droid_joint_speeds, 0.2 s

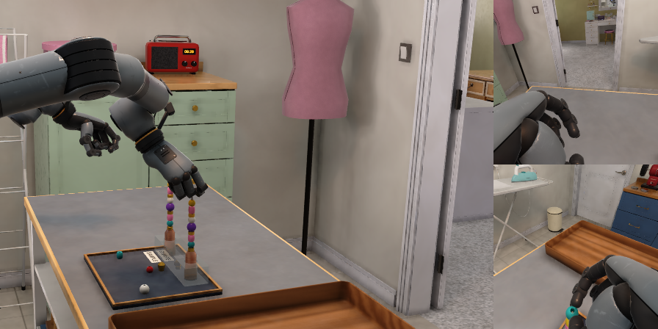R joints 101 49 -98 92 -111 81 -26, 622 -94 206, 42 23 -88, 26 -96 -13, 2, tips 17 32 107, 25 56 109, 6 45 66, -13 42 59. L joints 48 111 -72 138 32 -34 122, 530 293 213, 26 -42 -87, -86 -51 -1, 10, tips 17 -28 107, 26 -64 109, 6 -44 75, -13 -40 66. Torso joints 709. Base. Camera 78 -1494 640, 42 88 -23, 90 -43 4

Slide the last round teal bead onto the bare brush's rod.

[-0.03, -0.02, -0.01, -0.01, -0.02, -0.02, 0.02, 1.00, 0.000, 0.000, 0.000, 0.000, 0.000, 0.000, 0.000, 0.000, 0.000, 0.000, 0.000, 0.000, 0.00, 0.00, 0.00, 0.00, 0.00, 0.00, 0.00, 0.90, 0.000, 0.000, 0.000, 0.000, 0.000, 0.000, 0.000, 0.000, 0.000, 0.000, 0.000, 0.000, 0.000, 0.000, 0.000, 0.00]
